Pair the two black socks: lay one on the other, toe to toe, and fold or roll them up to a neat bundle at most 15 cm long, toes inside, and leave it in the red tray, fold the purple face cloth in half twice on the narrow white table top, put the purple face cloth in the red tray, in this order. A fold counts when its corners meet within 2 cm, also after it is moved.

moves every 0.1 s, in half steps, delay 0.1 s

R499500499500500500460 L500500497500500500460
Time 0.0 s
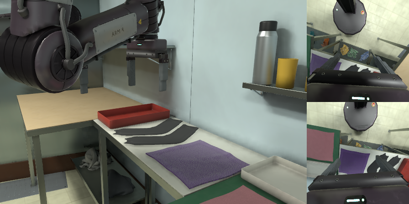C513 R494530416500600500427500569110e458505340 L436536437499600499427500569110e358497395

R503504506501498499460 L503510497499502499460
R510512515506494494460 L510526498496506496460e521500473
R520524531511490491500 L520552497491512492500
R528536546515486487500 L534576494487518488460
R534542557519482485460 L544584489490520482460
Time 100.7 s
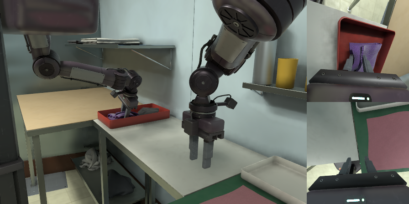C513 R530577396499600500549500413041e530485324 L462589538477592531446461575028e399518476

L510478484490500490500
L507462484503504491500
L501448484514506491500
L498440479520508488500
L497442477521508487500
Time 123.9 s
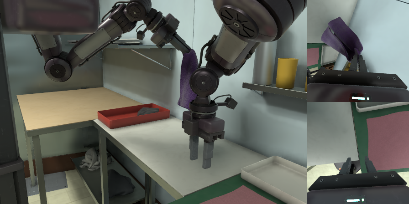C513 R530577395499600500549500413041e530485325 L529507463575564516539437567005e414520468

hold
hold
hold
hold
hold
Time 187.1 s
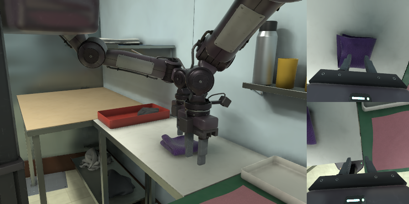C513 R527576400499600500548500413042e543472336 L527585461500600500543500410040e445507464

L497530500
L497534500
L497526500
L497514500
L496506502
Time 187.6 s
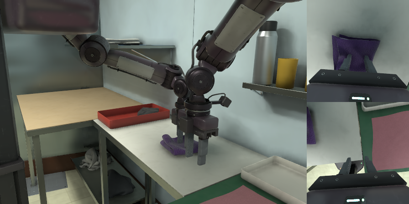C513 R527576400499600500548500413042e543472336 L527593461500600500543500410040e447506465

hold
hold
L489502503500494500500
L480502506500484500500
L468504511500472500500
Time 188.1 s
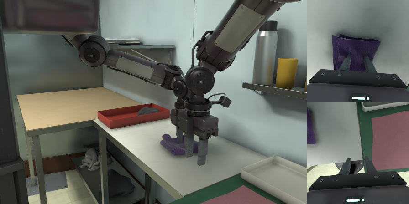C513 R527577400499600500548500413042e543472336 L526593461500600500546500411040e446506465

R496498502 L458502515500462500500
L451502517500456500500
L449504515500452503500e447534488
L451504517500452503500
L451502517499452501500
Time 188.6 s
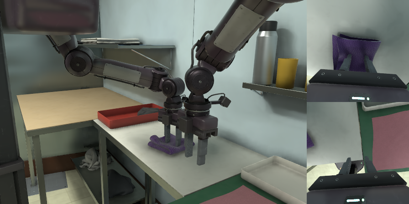C513 R527577400499600500548500413042e543472336 L516593465500600500576500435040e434514464

L449502518500452500500
L449504518501452501500
L448504520500452503500
L448502520499452501500
L447502518500452500500
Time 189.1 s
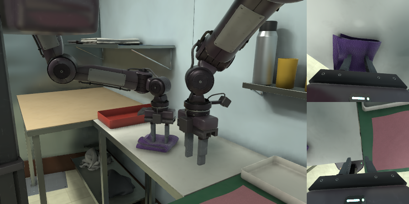C513 R527577400499600500548500413042e543472336 L504593470500600500597500475040e420521460

L447502518501452501500
L447502518501452501500
L447504521500452503500
L445504520499452501500
L445502520500452500500
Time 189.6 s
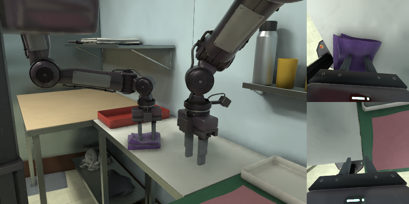C513 R527577400499600500548500413042e543472336 L491593474500600500598500520040e407524454

L445502520501452501500
L447502518501456501500
L449502518500472500500
L449502518499488501500
L461504515
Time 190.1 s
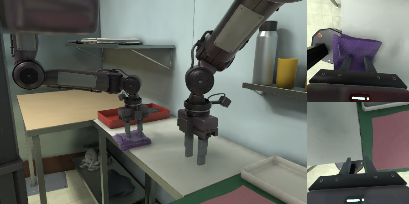C513 R527577400499600500548500413042e543472336 L478593479501600500585499552040e396524449

L475502509501498501500
L485502505
hold
hold
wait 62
L493488502
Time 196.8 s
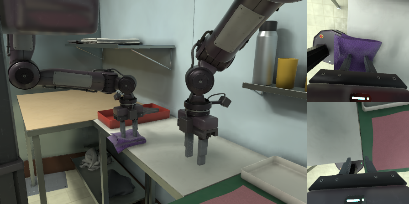C513 R527577400499600500548500413042e543472336 L474593480500600500585500553040e393524447

L490472502501500499500
L484462499508500489500
L482458496514500477526
L477462495519500468500e395472529
L476470493523500464500e377452571
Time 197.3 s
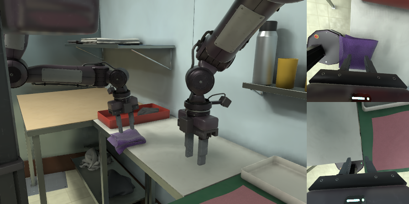C513 R527577400499600500548500413042e543472336 L471585480512599508584486553040e384522446

L474478492522500463500e383432604
L473482491522500463500e409422609
L469486489522500463500
L466490489522500463500
L466492489525500463500
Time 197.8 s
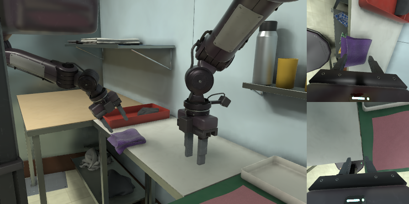C513 R527576400499600500548500412042e543472336 L464580477545585527572447545066e356504469

L466494489525498463500
L464500491525498463500
L467504491525500463500
L470506488525500463500
L470508488523498461500
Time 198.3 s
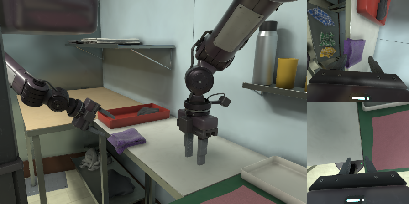C513 R527576400499600500548500412042e543472336 L454580474570556544547417529066e348498467

L471514486523498461500
L474518486525500463500
L480522489525500463500
L483528492522500466500
L489540492516500474500
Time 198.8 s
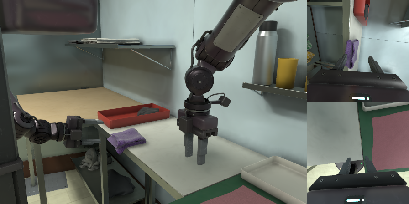C513 R527576400500600500548500413042e543472336 L448585471583516553514401509066e353507452

L496546496511500483500
L499540499
L499528501
L499516501
hold
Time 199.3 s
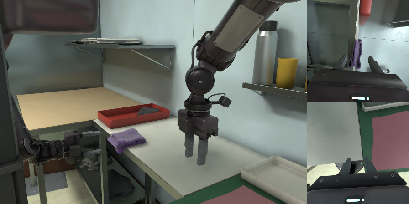C513 R527577400499600500548500413042e543472336 L447594471584504554503400502066e369516438

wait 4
L499500501
hold
L499500501
hold
hold
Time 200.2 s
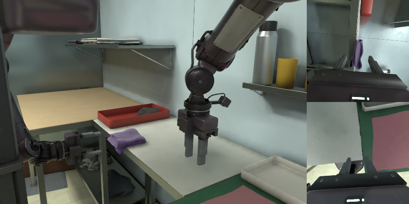C513 R527577400499600500548500413042e543472336 L448595471584504554503400502066e370517438

L504500504
L510500507
L519500512
L526498516
L529498519
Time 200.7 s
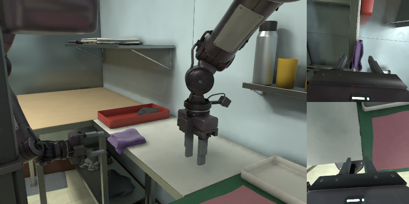C513 R527577400499600500548500413042e543472336 L451595473584504553503400502066e371517439

L529498519
L527500518
L527500518
L524498515
L520498511
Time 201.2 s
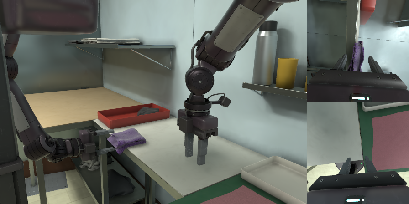C513 R527577400499600500548500413042e543472336 L459595478584504554503400502066e374519443

L513498510
L506500506
L501500501
hold
L497500500500502500460
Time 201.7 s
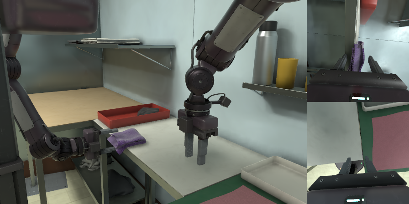C513 R527577400499600500548500413042e543472336 L462595480584504553503400502066e376520444

L497500500501500499460
L499498501501500499460
L500498500
L497500500500500500460
L499500499499500499490
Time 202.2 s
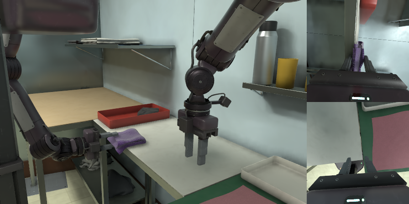C513 R527577400499600500548500413042e543472336 L462595480585503553503400501029e376520444

L499498499500500500490
L497498500500500500490
L497500500500500500490
L497500500500500500494
L499498499500500500490
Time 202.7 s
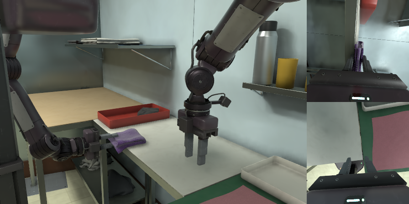C513 R527577400499600500548500413042e543472336 L462595480585504553503400502020e376520444

L497500500500500500492
L497500500500500500492
L500498500500500500494
L500500500500500500495
L497500500500500500494
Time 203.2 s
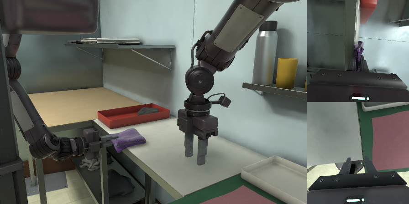C513 R527577400499600500548500413042e543472336 L463595480585504553503400502011e376520445

L497498500499500499495
L497500500500500500495
L497500500501500499495
hold
hold
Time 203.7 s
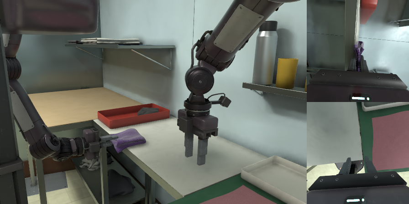C513 R527577400499600500548500413042e543472336 L462595480585503553503400502010e376520444

hold
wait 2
L499492501499500501500
L500484503497500506500
L502474504493500510500
L503466503490500513500
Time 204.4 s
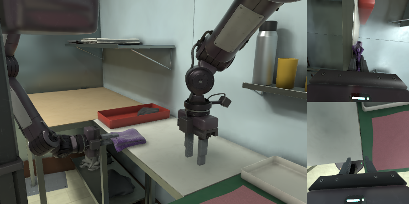C513 R527577400499600500548500413042e543472336 L463592480584507553506400504010e373519446

L504466501493500513500
L506470503493500510500
L504476504495500509500
L501484501496502507500
L500492500
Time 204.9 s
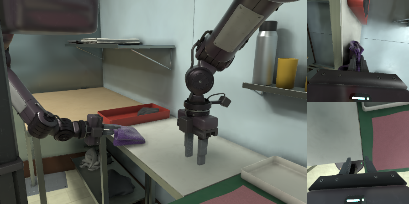C513 R527577400499600500548500413042e543472336 L464585481583520552517402510010e361512456

hold
hold
hold
L501490501497500503500
L506476506495500509500
L509456511490500516500e475474543
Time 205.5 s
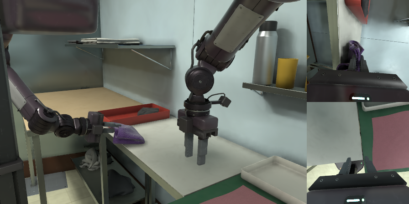C513 R527577400499600500548500413042e543472336 L465583482583523551519403512010e360511458

L515440517488500519500e473464554
L517432522485500522500
L516430529485500524500
L515432534485500524500
L514436541485500524500
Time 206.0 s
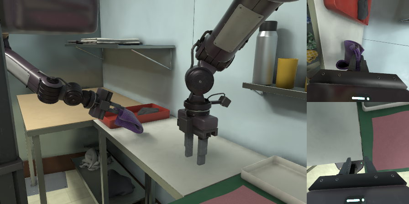C513 R527577400499600500548500413042e543472336 L470566488575545547539411524010e353501472

L512442548485502524500
L510450556484502523500
L506460566488500519500
L502470574495500511500
L497482578
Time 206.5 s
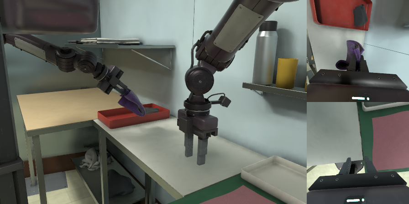C513 R527577400499600500548500413042e543472336 L473552504565564541555424534010e352488489

L493492579499500501500
L490496582
L488500582
L485504580
L482506580499500501500
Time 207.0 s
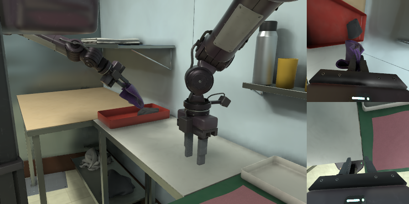C513 R527576400500600500548500413042e543472336 L471550528564565540555424534010e353478497

L479508580
L478512578
L479516571
L480524558
L485528541
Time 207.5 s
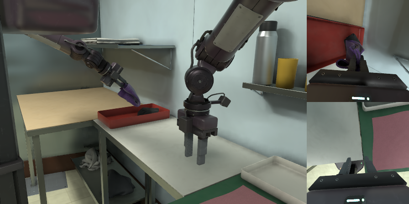C513 R527576400500600500548500413042e543472336 L466554549564566540556424535010e354476499

L489530526
L493522513
L497514503
L499506499
hold
